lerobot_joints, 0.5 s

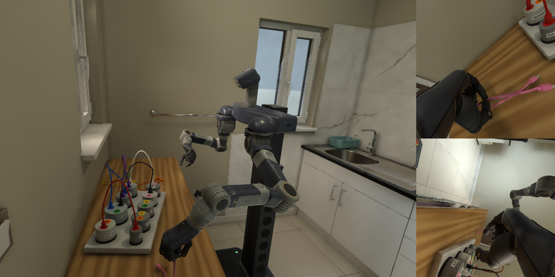R joints 99 48 -92 114 111 -84 -139, 346 -166 981, 60 58 -55, -69 72 0, 18, tips 15 24 124, 15 70 126, 7 43 74, -10 40 66, -21 39 60. L joints 80 67 -68 70 72 -65 -21, 507 548 957, 1 3 -100, -100 2 -1, 0, tips 18 -39 107, 19 -53 109, 6 -44 63, -10 -41 57, -21 -40 52. Torso joints 599. Base. Camera 602 1136 1504, -28 -92 -26, -96 27 6
{"right_j1.pos": 99.3, "right_j2.pos": 47.8, "right_j3.pos": -91.6, "right_j4.pos": 113.9, "right_j5.pos": 111.3, "right_j6.pos": -84.3, "right_j7.pos": -139.3, "right_grip.pos": 19, "right_thumb_x.pos": 15.1, "right_thumb_y.pos": 23.7, "right_thumb_z.pos": 124.2, "right_index_x.pos": 14.9, "right_index_y.pos": 70.4, "right_index_z.pos": 125.6, "right_middle_x.pos": 6.5, "right_middle_y.pos": 43.5, "right_middle_z.pos": 74.0, "right_ring_x.pos": -9.7, "right_ring_y.pos": 40.3, "right_ring_z.pos": 66.0, "right_little_x.pos": -21.4, "right_little_y.pos": 38.7, "right_little_z.pos": 59.8, "left_j1.pos": 80.5, "left_j2.pos": 67.5, "left_j3.pos": -67.8, "left_j4.pos": 69.6, "left_j5.pos": 72.1, "left_j6.pos": -65.2, "left_j7.pos": -21.4, "left_grip.pos": 0, "left_thumb_x.pos": 17.5, "left_thumb_y.pos": -39.4, "left_thumb_z.pos": 107.3, "left_index_x.pos": 19.0, "left_index_y.pos": -53.0, "left_index_z.pos": 108.7, "left_middle_x.pos": 6.5, "left_middle_y.pos": -44.1, "left_middle_z.pos": 63.4, "left_ring_x.pos": -10.0, "left_ring_y.pos": -40.8, "left_ring_z.pos": 57.0, "left_little_x.pos": -21.4, "left_little_y.pos": -40.4, "left_little_z.pos": 51.7, "t1.pos": 598.9, "forward.pos": 0.0, "left.pos": 0.0, "turn_left.pos": 0.0}

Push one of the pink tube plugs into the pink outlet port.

{"right_j1.pos": 99.4, "right_j2.pos": 47.8, "right_j3.pos": -91.6, "right_j4.pos": 113.9, "right_j5.pos": 111.2, "right_j6.pos": -84.3, "right_j7.pos": -139.3, "right_grip.pos": 19, "right_thumb_x.pos": 14.4, "right_thumb_y.pos": 24.0, "right_thumb_z.pos": 124.2, "right_index_x.pos": 14.6, "right_index_y.pos": 70.7, "right_index_z.pos": 125.0, "right_middle_x.pos": 6.5, "right_middle_y.pos": 43.5, "right_middle_z.pos": 74.0, "right_ring_x.pos": -9.7, "right_ring_y.pos": 40.3, "right_ring_z.pos": 65.8, "right_little_x.pos": -20.8, "right_little_y.pos": 38.8, "right_little_z.pos": 59.2, "left_j1.pos": 75.9, "left_j2.pos": 82.1, "left_j3.pos": -59.0, "left_j4.pos": 61.6, "left_j5.pos": 87.7, "left_j6.pos": -81.2, "left_j7.pos": -38.4, "left_grip.pos": 0, "left_thumb_x.pos": 22.4, "left_thumb_y.pos": -66.2, "left_thumb_z.pos": 85.3, "left_index_x.pos": 25.0, "left_index_y.pos": -27.8, "left_index_z.pos": 87.4, "left_middle_x.pos": 6.5, "left_middle_y.pos": -44.6, "left_middle_z.pos": 62.9, "left_ring_x.pos": -9.9, "left_ring_y.pos": -42.3, "left_ring_z.pos": 56.0, "left_little_x.pos": -21.2, "left_little_y.pos": -40.8, "left_little_z.pos": 51.3, "t1.pos": 599.6, "forward.pos": 0.0, "left.pos": -0.1, "turn_left.pos": 0.0}
